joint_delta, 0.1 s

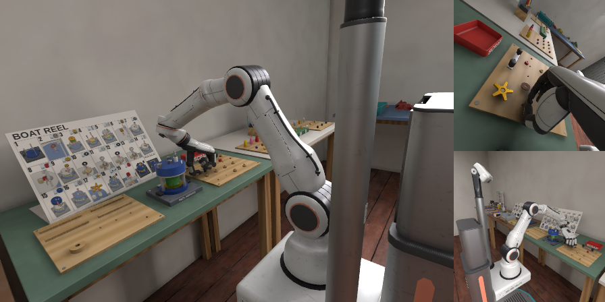R joints 0 26 89 -67 91 86, 640 -138 -1, -1 -3 -100, -16 -99 3, 5, tips 24 47 154, 25 84 156, 9 62 104, -14 57 93, -30 56 84. Torso joints 365. Base. Camera -160 533 426, 66 -69 -30, -74 -67 -8

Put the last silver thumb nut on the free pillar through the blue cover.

R500500500500500500495t501505498i501496498m500500495r500500497l501501496 B500500500
